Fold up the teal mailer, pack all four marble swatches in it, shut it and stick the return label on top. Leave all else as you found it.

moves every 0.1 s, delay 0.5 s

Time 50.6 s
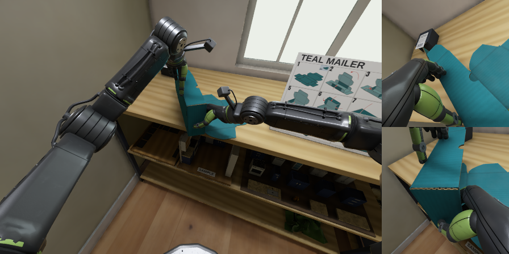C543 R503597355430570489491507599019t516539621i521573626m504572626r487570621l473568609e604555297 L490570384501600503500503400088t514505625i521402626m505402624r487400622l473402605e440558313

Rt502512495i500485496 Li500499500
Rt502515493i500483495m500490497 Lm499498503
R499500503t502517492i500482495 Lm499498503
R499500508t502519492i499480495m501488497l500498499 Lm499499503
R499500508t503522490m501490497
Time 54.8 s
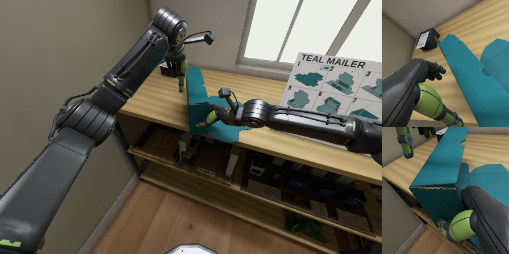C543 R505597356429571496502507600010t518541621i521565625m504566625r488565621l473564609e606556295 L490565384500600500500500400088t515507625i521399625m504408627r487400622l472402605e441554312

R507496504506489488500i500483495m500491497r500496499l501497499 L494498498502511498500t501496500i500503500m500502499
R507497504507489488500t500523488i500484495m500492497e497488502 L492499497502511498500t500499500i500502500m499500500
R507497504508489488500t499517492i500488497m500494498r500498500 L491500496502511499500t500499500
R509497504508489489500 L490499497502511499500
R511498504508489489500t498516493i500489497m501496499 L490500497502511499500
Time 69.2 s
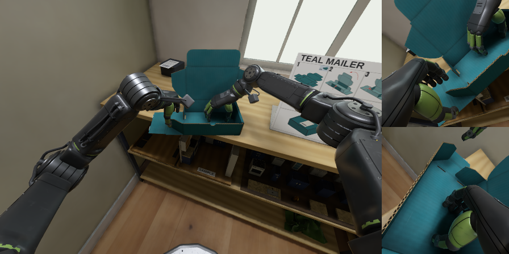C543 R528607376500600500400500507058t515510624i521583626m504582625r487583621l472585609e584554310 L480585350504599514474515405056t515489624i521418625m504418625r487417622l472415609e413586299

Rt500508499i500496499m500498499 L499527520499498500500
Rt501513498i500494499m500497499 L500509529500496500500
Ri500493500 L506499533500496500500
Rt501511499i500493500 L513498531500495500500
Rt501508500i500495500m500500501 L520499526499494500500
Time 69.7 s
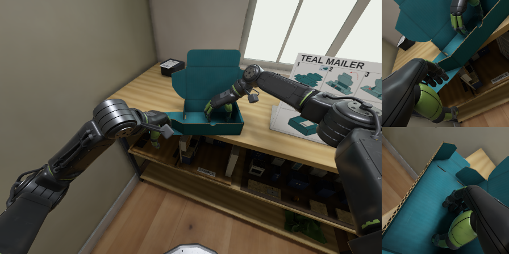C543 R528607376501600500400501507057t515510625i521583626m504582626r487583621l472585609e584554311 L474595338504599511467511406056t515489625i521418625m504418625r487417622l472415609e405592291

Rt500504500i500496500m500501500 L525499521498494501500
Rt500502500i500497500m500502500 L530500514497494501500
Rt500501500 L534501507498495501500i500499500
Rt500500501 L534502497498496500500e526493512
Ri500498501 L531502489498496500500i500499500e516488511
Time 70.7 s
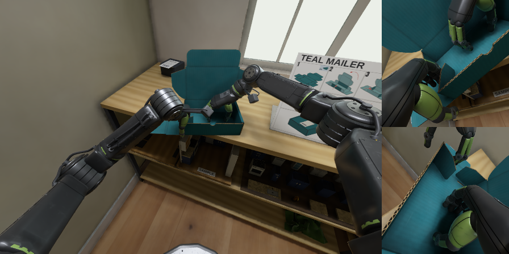C543 R528607375500600500400500507053t515514624i521583625m504581625r487583621l472585609e584554310 L495600355501600505484505401056t515489625i521418625m504418625r487417622l472415609e427588303

L481484519507512495500i501505500
Rt500499501 L477475517509514494500i500504500
L478471508509515494500
L477475501509515494500
L472483498509514494500i500499500
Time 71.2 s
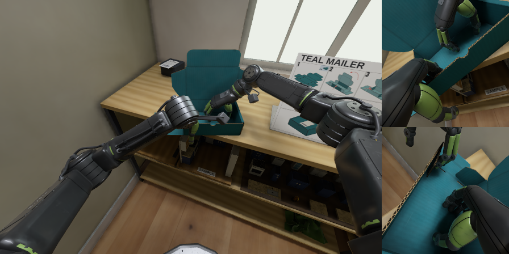C543 R528607375500600500400500507053t515513624i521582625m504581625r487583621l472585609e584554310 L500601349501600505485505401058t515489625i521414625m504417625r487417622l472415609e430587304

L464494497509514494500
L457503498509514494500
L454507499509514494500
L455508500509515494500
L457510501509515495500
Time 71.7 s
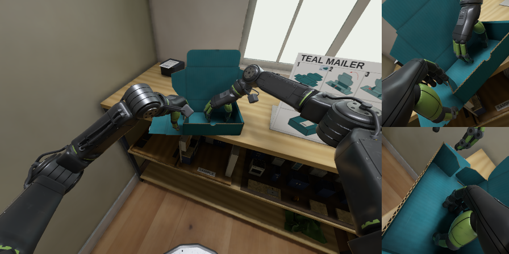C543 R528607375501600500400501507053t515514624i521582625m504581625r487583621l472585609e584554311 L488588355515597519462523411055t515489624i521419625m504418625r487417622l472415609e413586299

L458513502509514495500
L460518503509514494500
L462523505509514494500
L464526506509514494500
L467527505509515495500
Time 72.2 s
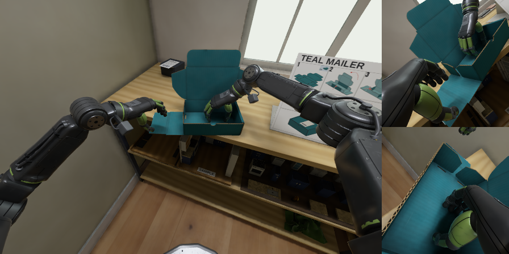C543 R528607376501600500400501507053t515513624i521582625m504581625r487583621l472585609e584554311 L466590354532590529443543430056t515489624i521418625m504418625r487417622l472415609e388588279

L478531505510515495500
L490535507510515495500
L500540507510515495500
L506540507509514495500
L506526505505508497500
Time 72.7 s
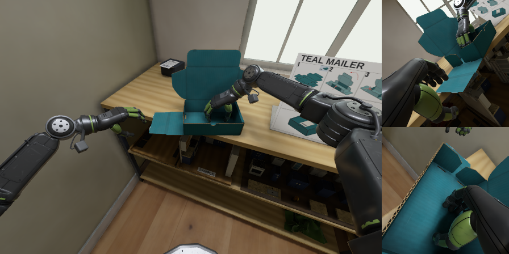C543 R528607376501600500400501507053t515513624i521582625m504581625r487583621l472585609e584554311 L443603357551579532433561457056t515489624i521418625m504418625r487417622l472415609e382593263

hold
L501500500
L501500500500500501500
hold
hold
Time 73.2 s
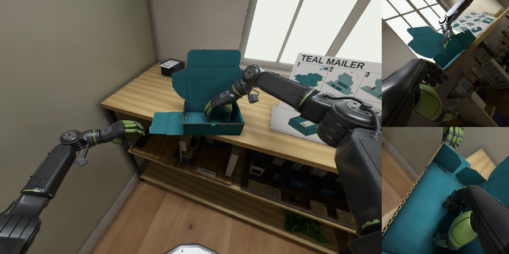C543 R528607375501600500400501507053t515513624i521582625m504581625r487583621l472585609e584554311 L442620359566568530433572483056t515489624i521418625m504418625r487417622l472415609e394603269

hold
hold
L502500501
L503500502
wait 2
L501500501
hold
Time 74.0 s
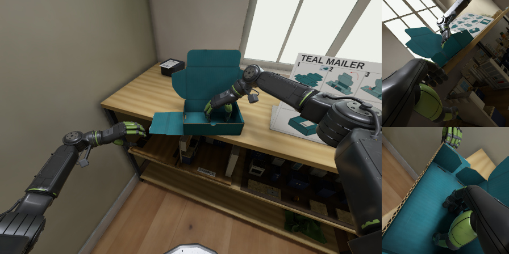C543 R528607376501600500400501507053t515513624i521582625m504581625r487583621l472585609e584554311 L442621359566568530433572484056t515489624i521418625m504418625r487417622l472415609e396603271

L506500502i500499500m500499500
L522499504500502500500
L532494506500503500500
L523480505500502501500e500495507
L511467503500501502500e491488505
L507460504501500502500
L510459506502500503500
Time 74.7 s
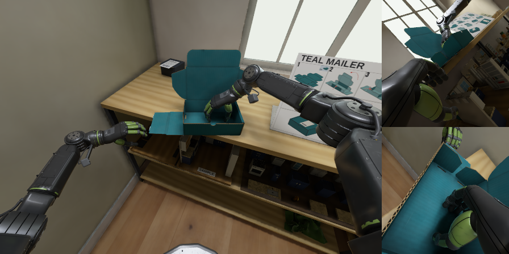C543 R528607376501600500400501507053t515513624i521582625m504581625r487583621l472585609e584554311 L444621360566569530433572484056t515489624i521418625m504417625r487417622l472415609e396604271

L515461508502501503500
L520464508502501503500
L525468508502501503500
L529471508503501503500
L532476508503501503500
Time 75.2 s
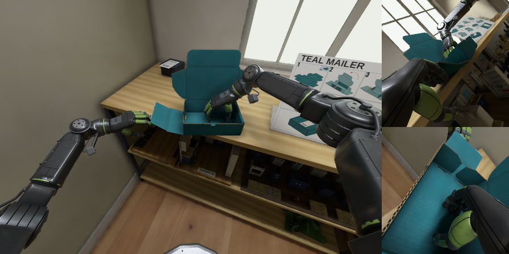C543 R528607376501600500400501507053t515513624i521582625m504581625r487583621l472585609e584554311 L454605363565570529430570487056t515489624i521417625m504418625r487417622l472415609e396599276

L535481508503501503500e510489518
L536487509503501504500
L535493509503500503500t500502500i500498500m500497500r500498500l500498500
L531500508505497503500m500498500
L527505506507495502500t500504500i500495500m500497500r500497500l501499500
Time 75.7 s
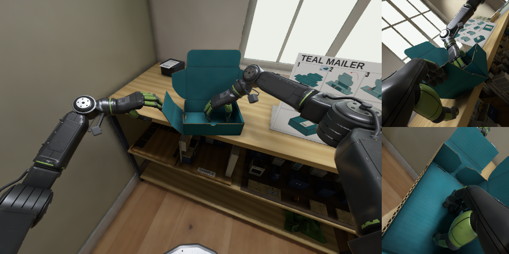C543 R528607376501600500400501507053t515513624i521582625m504581625r487583621l472585609e584554311 L467588367562572531426567492056t515489624i521417625m504418625r487417622l472415609e399593286

L525508506508495501500i500495500
L524512506508495501500l501499500
L522516506509494502500i500495500
L520518507508494503500t500499500i500497500m500501500l500499500
L516519507508495505500
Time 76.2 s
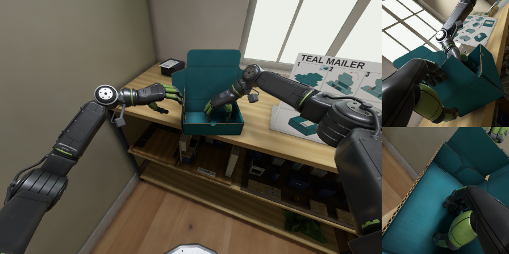C543 R528607375501600500400501507053t515513624i521582625m504581625r487583621l472585609e584554311 L484585371557573539422563495060t515491625i521416625m504415625r487415622l472413609e406591292

L511519507508495508500r500503500l499503500
L508518507508495512500t501491500i500506501m500502500
L506513507508495513500t501489500i500508501m500503500r500505500l500504500
L504508506506497512500t500495500i500505500m500501500
L501505505505498511500t500496500i500506500m500503500r500505500l500504500
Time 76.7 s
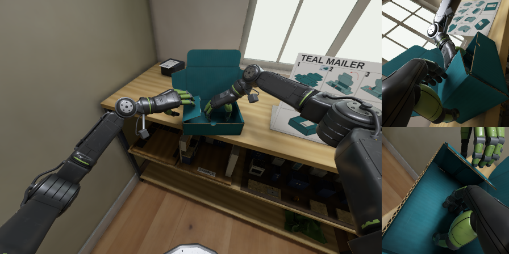C543 R528607376501600500400501507053t515513624i521582625m504581625r487583621l472585609e584554311 L494593374549567555420560497064t515492625i521411625m504414625r487414622l473412609e411597291

L500504505504498510500t500496499m500504499r500505500l500505500
L500506504503498510500i500506500m500504500
L499506503502499513500t500496500i500506500m500503500r500504500l500503500
L498505502500500515500t500497500i500506500m500503500l500503500
L496503502499500514500t500496500i500506500m500503500r500503500l500503500
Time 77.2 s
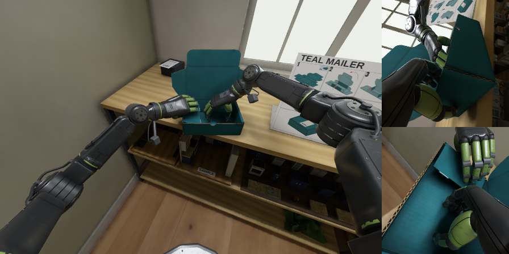C543 R528607376501600500400501507053t515513624i521582625m504581625r487583621l472585609e584554311 L496599378531567567410543499053t515484625i521416625m504417625r487420622l473418609e412595293

L496503502499500512500t500496500i500506500m500504500r500503500l500503500
L496502502500499510500t500497499i500506499r500503500l500503500
L496500501500499508500t500496499i500507499m500503500r500503500l500503500
L495499501500500506500t500495499i500508499m500503500r500503500l500503500
L495498501500500504500t500495499i500508499m500503499
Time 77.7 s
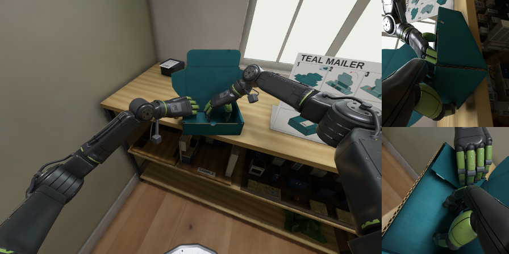C543 R528607376501600500400501507053t515514624i521582625m504581625r487583621l472585609e584554311 L494601378516570570403523499043t515479624i520420626m504422625r487425622l472423609e412592295

L495497501500500503500t500494499i500509499m500504499r500502500l500502500
L495495501500500502500t500494499i500509499m500504499r500502500l500502500
L493494501t501494499i500509499m500504500r500502500l500502500
L492494501t501494499i499510499m500505500r500503500l500502500
L493496501500500500500t500494499i499512498m500506499r500503499l500502500
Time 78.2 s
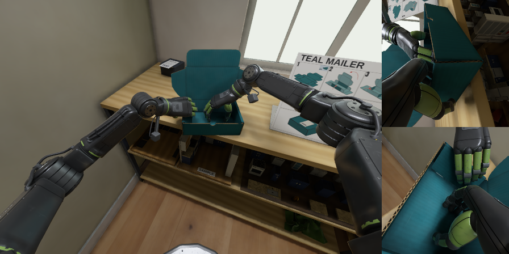C543 R528607375501600500400501507053t515514624i521582625m504581625r487583621l472585609e584554311 L491601379504572570400508498033t515473623i521424625m504426625r488430622l472428609e412588298

Lt500494498i499514497m500508498r500504499l500503500
L494498502t500494498i499515497m500509498l500503500
Lt501495498i499516497
Lt501495499m500508498r500503499
L493496502t501494498i500515497m500508498r500503499l500501500
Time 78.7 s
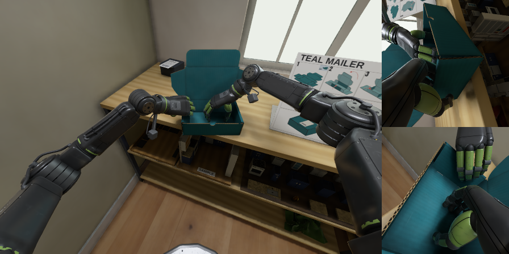C543 R528607375501600500400501507053t515514624i521583625m504582625r487583621l472585609e583554311 L489600378503572569400505499022t516463621i521425626m504427626r487431622l472431609e411586298

L492495502t501492497i500516496l500502500
Lt501490496i499517496m500509497
Li499518496m500509497
Lt500490496l500501500
Lt500492497i499516496
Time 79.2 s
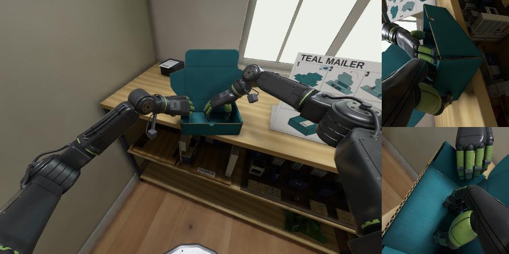C543 R528607375500600500400500507050t515518624i521583625m504582625r487583621l472585609e583554311 L489600378503572569400505499015t516459620i521428626m504430626r487434621l472434609e411585298

Lt500490496i499517496
L502496502t501485493i499519494m501510497
L507496501t501483492i499521494m501511497l500501500
L507496501t501481491r500503499
Lt502477489
Lt502475488
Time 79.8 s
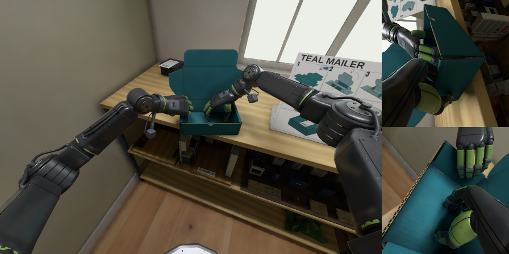C543 R527607375500600500400500507047t515520624i521583625m504582625r487583621l472585609e584554310 L488600378503572569400505499014t517459621i522429626m504431626r487434621l472436609e410585298

Lt502474487r501502500
hold
hold
hold
hold
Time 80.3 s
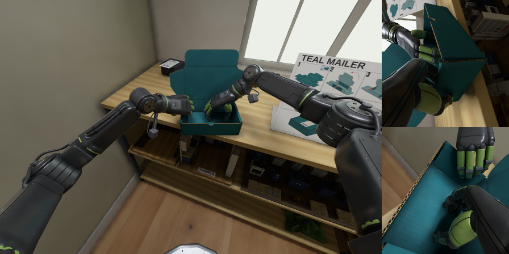C543 R528607376500600500400500507047t515519624i520581625m504581625r487583621l472585609e584554310 L490599379502572569400504498012t517461621i522433625m505435625r487437620l472437609e412585299

hold
hold
hold
hold
Lt502475487r500503499
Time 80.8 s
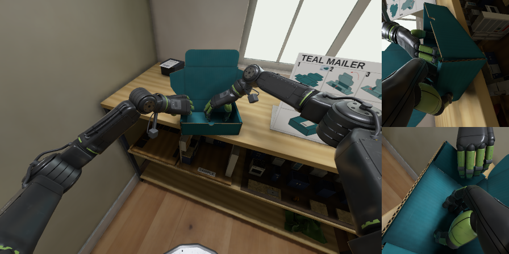C543 R528607376500600500400500507047t515519624i520581625m504581625r487583621l472585609e584554310 L490599379502572569400504498010t517460621i522435625m505435625r488437621l472437609e412585299

hold
hold
hold
L502497499m500506498
L499497499
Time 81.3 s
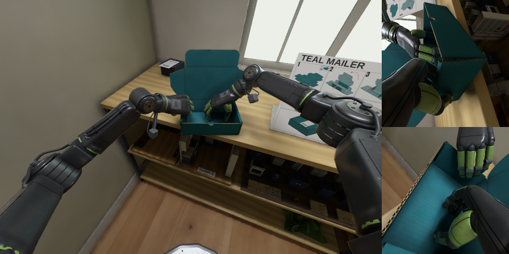C543 R528607376500600500400500507047t515519624i520581625m504581625r487583621l472585609e584554310 L490599379502572569400504498010t517460621i522435625m505436625r488437621l472437609e412585299

L497497500t502473486i499516495m500509497l500503500
L496497500i498517495
Lm500510497
L497497500i499519494m500511497l501502500
hold
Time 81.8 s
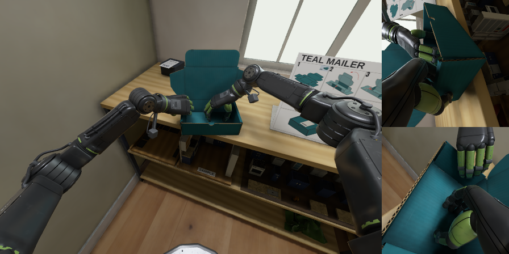C543 R528607376500600500400500507047t515519624i520581625m504581625r487583621l472585609e584554310 L489599379502572569400505498009t517459621i522435625m505436625r488437621l472437609e412585299

hold
L497497500500499501500
L496497500t502475487m500512496r500506498l500501500
L496497500500499502500
L495497501500499502500
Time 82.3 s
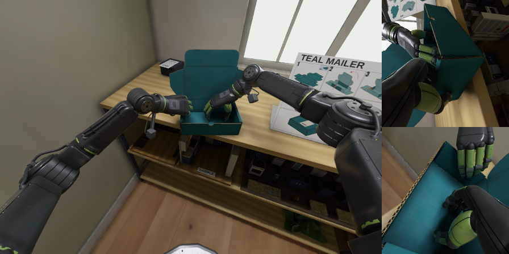C543 R528607375500600500400500507047t515519624i520581625m504581625r487583621l472585609e584554310 L488599378503572569400505499006t517457621i522436626m504435626r488436621l473441609e411585298

hold
L495498501
hold
hold
L496506501502498500500t500480490i498515495m501511496
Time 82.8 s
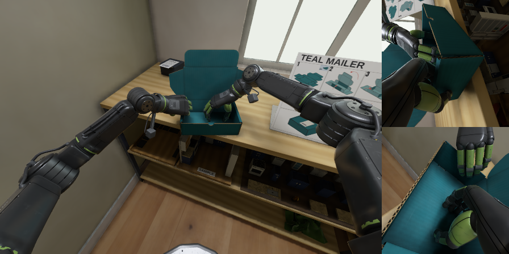C543 R528607375500600500400500507047t515519624i521582625m504581625r487583621l472585609e584554310 L488599378501572569400502499004t517455621i522437626m503436626r487436621l473442609e410585298

L497514501505498500500t499483491i498514495m501510496r501505499
L499521500505499500500t500485493i499512497m501509497
R503516498499500500500 L502525501504499501500t501489495i500509498m501507498r501504499
L502524502t502496499i500503500m500502500r500501499
L502520502t504500500i500498500m500499500r499499500l501499500
L501518503t505502500i500496500m500496500r499496500l502496500
L501516503t504503500i500494500m500494500r500494500
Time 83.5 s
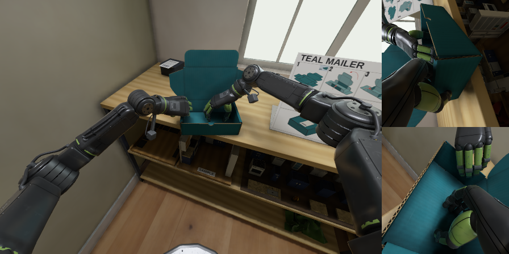C543 R528607376500600500400500507047t515519624i520582625m504581625r487583621l472585609e584554311 L488600379501569573400503499004t515456621i521437626m504436626r487436621l473442609e410586298

Lt503513502i500493500m500493500r500493500l504486501
L501513503t501516502i500496499m500497499r501498501l507489500
L502509502t500513502l504489500
L502506503t499505501l502496500
L502507503l500499500
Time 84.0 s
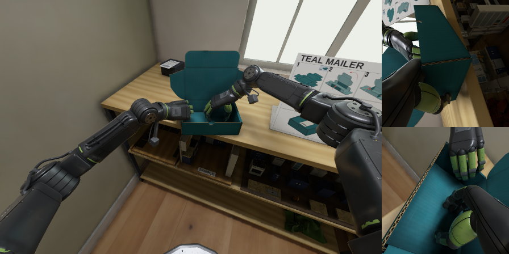C543 R528607376500600501400500507047t513519624i520581625m504581625r487583621l472585609e584554311 L489603379501564577400503499010t514460622i521435626m504434626r487433621l467442608e411590297

L502509502
L502511502l500501500
L501513502
hold
hold
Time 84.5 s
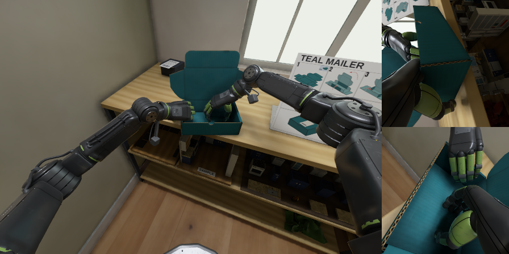C543 R528607376500600500400500507047t514519624i520581625m504581625r487583621l472585609e584554311 L490604379501567574400503499030t515476624i521430625m504430625r488430622l473427609e412589297

hold
L500513502
L500515502
hold
hold
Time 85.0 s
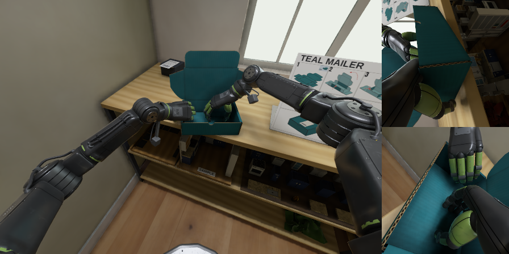C543 R528607376500600501400500507047t514519624i520581625m504581625r487583621l472585609e584554311 L490605379501567574400503499030t515475624i521430625m504430625r488430622l473428609e412589297

R504510499 L500503500
R504504499 L500492498503499501500t500507500i500494501m500494500r500493500l500494500
R504503499 L500480494499496497500t500519500i500482500m500484500r500487500l500483500
R504500498 L499470488494492493500t500530500i500471500m500475500r500477501l500477497
R503483497t500495500 L498468484491490492500t500528499i500471498m500476501r500474501l500480494
R501465497500501501500e503482499 L496470485489490491500t500519498i500482498m500479499r500477499l500486493e500496502
R498456497502507503500t500498500i500501500 L491474485489491491500i500493499m500488499l499491495e494490502
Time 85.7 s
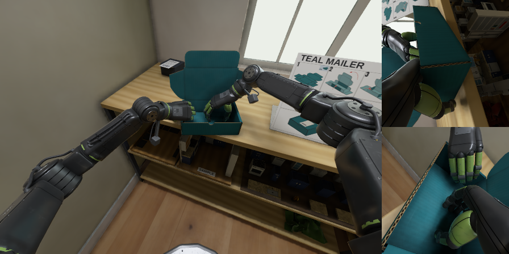C543 R528607375500600500400500507047t514519624i520582625m504581625r487583621l472585609e584554310 L490604377500568573400502498033t515477624i521429625m504429625r488429622l473427609e411589296

R497459496503514504500 L486479484489491491500l499494497
R502463493502517505500 L481483484488491491500l499495497
R508466492502517506500 L478486484488491491500
R516469491503517506500 L475489484488490491500
R522471489503517506500e531487475 L474490483488490491500
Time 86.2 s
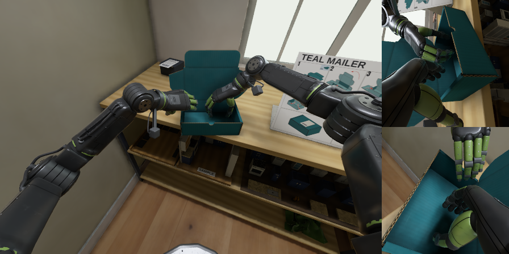C543 R528597374500600500400500509054t515512624i521582625m504582626r487583621l472585609e585550309 L488590370500578562403514482096t515511623i521395624m504397626r488396622l473401605e410586297

R525473488503518505500 L473490483488491491500
R526474488502518505500 L473489484488491491500
R526474488502517506500 L473490484488491491500
R526474488502517506500 L473490484488491491500
R525474488503517505500 L473490483488491491500
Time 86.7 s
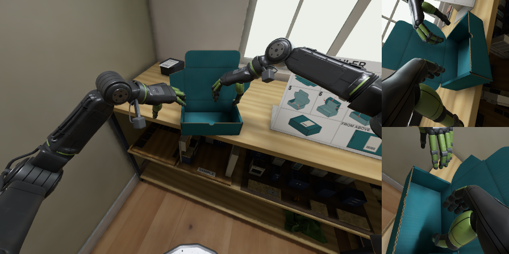C543 R534578370490599507410488542055t515512624i521582625m504582626r487583621l472585609e603540297 L476583361505591542412524459096t515512623i521394624m504394625r488393622l473399604e401583293

R523475489502516505500 L475491484489491492500
R514484493501510503500 L484494490493494495500
R505494497
hold
hold
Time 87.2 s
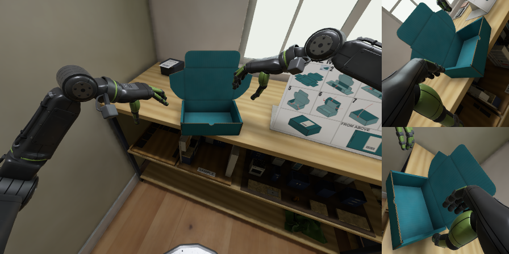C543 R548564365484597517430477568055t515512624i521582625m504582626r487583621l472585609e616537281 L462578352516596522425527439096t515512623i521394624m504394625r488393622l473399604e391582285

hold
R499499498
R499499498 L499499497
L498499497
hold
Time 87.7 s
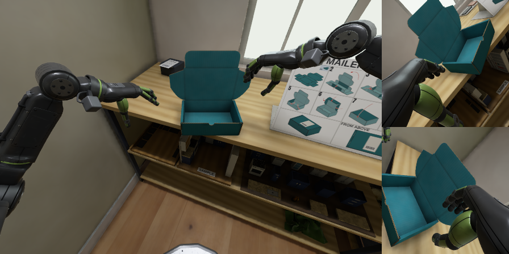C543 R552560364483597519437475574055t515512624i521582625m504582626r487583621l472585609e619536278 L458577350519597517430526433096t515512623i521394624m504394625r488393622l473399604e389581283

hold
L500499499
R499499498
hold
Rt500497500i501503501m500502500r500499500
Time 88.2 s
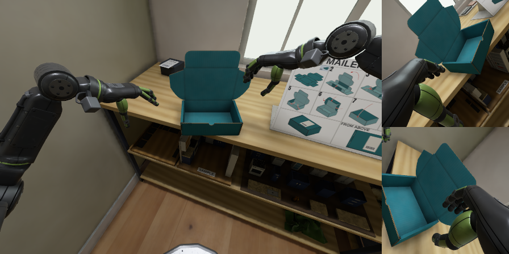C543 R552560364483597519437475574055t515512624i521582625m504582626r487583621l472585609e619536278 L457576349519597517430526434096t515512623i521394624m504394625r488393622l473399604e388581283

Rt500490501i502511502m501508501r500485495l501493501
Rt500482500i502515501m502516501r501463477l505470494
Rt501481499i502518498m502520500r502461458l507456474
Rt501487497m502516498r505476456l505465455
Rt500494498r502493473l504487460
Rm500503499l501499480
Rr500500494l501501493
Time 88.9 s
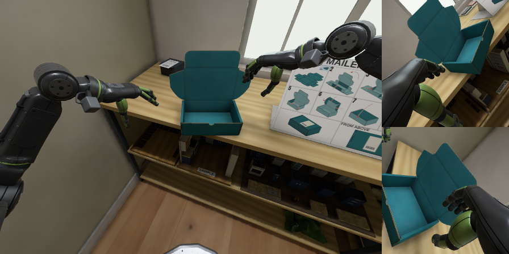C543 R551560363483597519437475574063t515508625i522587627m504585626r487578620l472583609e619536278 L457576349519597517430526434096t515512623i521394624m504394625r488393622l473399604e388581283

Rl500500497 L499498499
R500495499i500501500r500501497l500500498e500494500 L499495499e500497500
R500489499l500500499e500487500 L499489499e500490500
R499481499e500481500 L500482499e500483500
R499476499e499478501 L500476499e500478501
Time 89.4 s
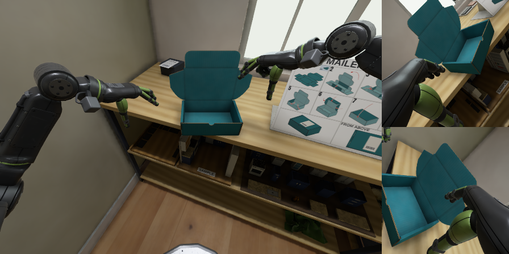C543 R551560363483597519437475574096t515488623i523605625m507606625r490540571l479539563e619536278 L457576349519597517430526434096t515512623i521394624m504394625r488393622l473399604e388581283

R499471499e499477501 L500472499e501476503
R500474499e499478501 L500474498e501478502
R500478499e500479500 L499478498e500480500
R500480499e500480500 L499480499e500480500
R500479499e500481500 L499480499e500480500
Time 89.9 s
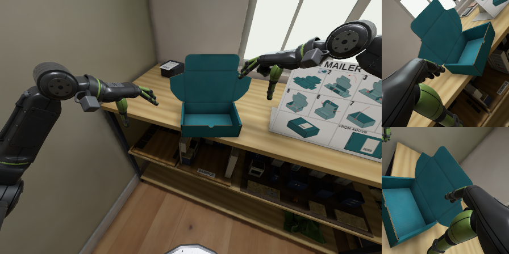C543 R552560363483597519437475574096t515488623i523605625m506606625r491540567l479539560e618536277 L457576349519597517430526434096t515512623i521394624m504394625r488393622l473399604e388581283

R499480499e500481501 L500480499e501480500
R499479498e500480500 L500479499e501480500
R500478498e500479500 L500478499e501479500
R500477499e500478500 L500477498e500478500
R499480499e500479500 L500480498e500480499
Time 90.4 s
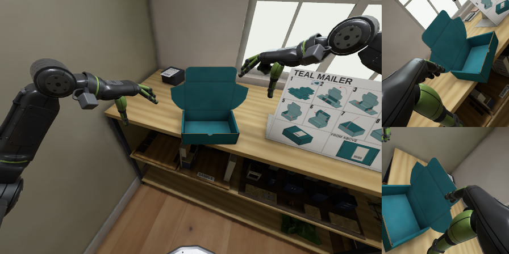C543 R551558364483597519437475574096t515488623i523605625m506606625r491540567l479539560e618535277 L457574349519597517430526434096t515512623i521394624m504394625r488393622l473399604e388580284

R499485499e500482500 L499486499e500484498
R500493498e500490500 L499493499e500492498
hold
hold
hold
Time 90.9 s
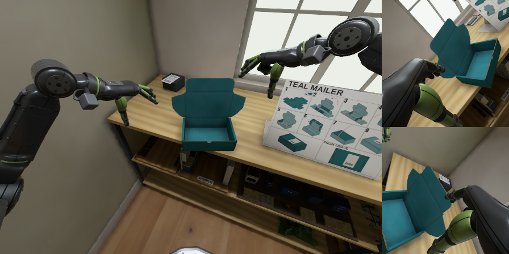C543 R551559363483597519437475574096t515488623i523605625m506606625r491540567l479539560e618534277 L458575349519597517430526434096t515512623i521394624m504394625r488393622l473399604e388579283

R499497499
hold
B499497502
B498491507
B497484513
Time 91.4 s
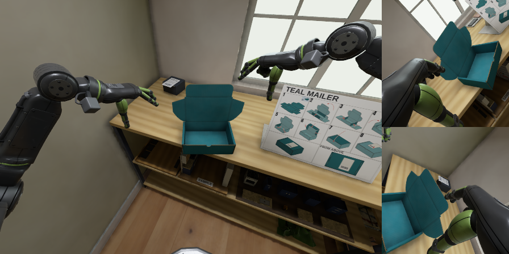C543 R552561363483597519437475574096t515488623i523604625m506606625r491540567l479539560e619536277 L457577349519597517430526433096t515512623i521394624m504394625r488393622l473399604e388581282

B496476518
B494469523
B492462529
B492456534
B491451538
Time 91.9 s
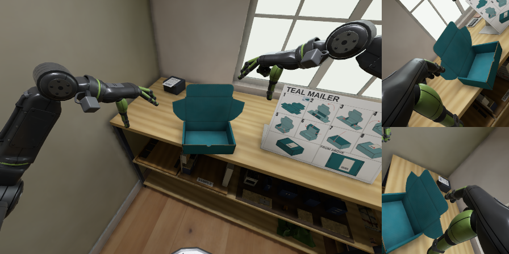C543 R552560363483597519437475574096t515488623i523605625m506606625r491540567l479539560e620536277 L458576348519597517430526434096t515512623i521394624m504394625r488393622l473399604e389581282

B490447541
B490443544
B490440546
B489438548
B489436549
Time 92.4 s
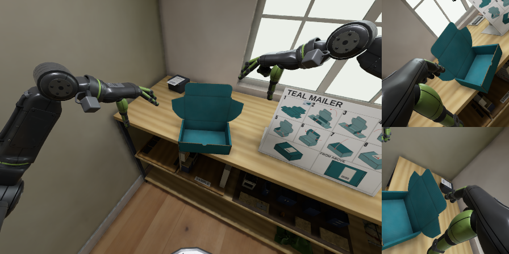C543 R552560363483597519437475574096t515488623i523604625m506606625r491540567l479539560e619536277 L458576348519597517430526434096t515512623i521394624m504394625r488393622l473399604e389581283

B489435549
B489436549
B489438548
B490440547
B490443544
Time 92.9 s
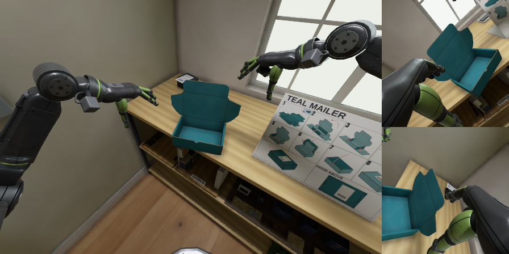C543 R551560363483597519437475574096t515488623i523605625m506606625r491540567l479539560e619536277 L457576349519597517430526434096t515512623i521394624m504394625r488393622l473399604e388581283

B491446541
B491451537
B492457533
B493463529
B494469524
